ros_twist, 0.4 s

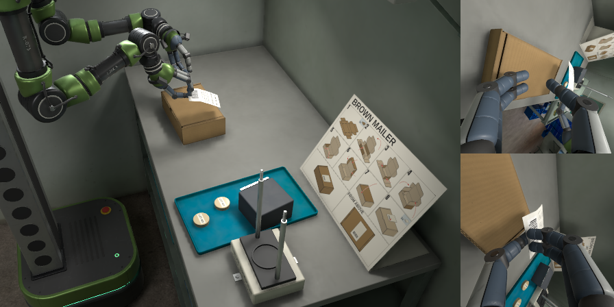R 522 -129 980, 78 -17 -61, 59 -14 80, 0, tips 0 -16 148, 12 -6 135, -12 -7 135. L 553 33 964, 23 -63 -74, 26 -70 67, 28, tips 0 23 145, 12 -21 146, -12 -22 146. Base. Camera 175 -1364 1814, 28 70 -66, 93 -37 0

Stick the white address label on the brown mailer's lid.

right_twist: {linear: {x: -0.024, y: 0.132, z: -0.042}, angular: {x: -0.03, y: -0.05, z: 0.47}}
right_gripper: {position: 0.000}
right_thumb: {thumb_x: 0.000, thumb_y: 0.000, thumb_z: 0.000}
right_index: {index_x: 0.000, index_y: 0.000, index_z: 0.000}
right_middle: {middle_x: 0.000, middle_y: 0.000, middle_z: 0.000}
left_twist: {linear: {x: 0.000, y: 0.000, z: 0.000}, angular: {x: 0.00, y: 0.00, z: 0.00}}
left_gripper: {position: 0.028}
left_thumb: {thumb_x: 0.000, thumb_y: 0.000, thumb_z: 0.000}
left_index: {index_x: 0.000, index_y: 0.000, index_z: 0.000}
left_middle: {middle_x: 0.000, middle_y: 0.000, middle_z: 0.000}
cmd_vel: {linear: {x: 0.000, y: 0.000}, angular: {z: 0.000}}
